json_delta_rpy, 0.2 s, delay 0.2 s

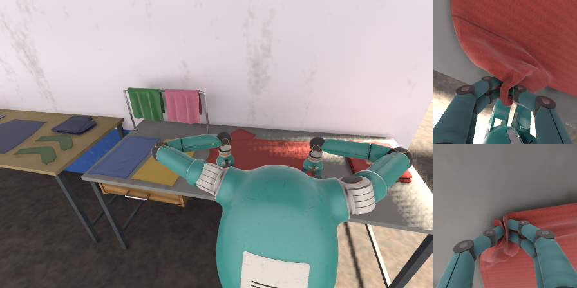R 427 -171 836, 1 0 -100, 0 100 0, 3, tips 0 -10 143, 12 11 145, -12 11 145. L 337 252 865, -11 -4 -99, 42 -91 -1, 2, tips 0 10 144, 12 -9 145, -12 -9 145. Base. Camera -534 40 1683, 80 23 -55, 24 -97 -6

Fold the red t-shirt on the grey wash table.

{"right": {"position": {"x": 5.9, "y": 0.2, "z": 7.9}, "grip": 0.00, "index": {"index_x": 0.0, "index_y": -1.1, "index_z": -0.1}, "middle": {"middle_x": 0.0, "middle_y": -1.3, "middle_z": 0.0}}, "left": {"position": {"x": 13.3, "y": -0.7, "z": 17.6}, "rotation": {"roll": 0.3, "pitch": -1.0, "yaw": -2.7}, "grip": 0.00, "index": {"index_x": 0.0, "index_y": 1.0, "index_z": -0.1}}}
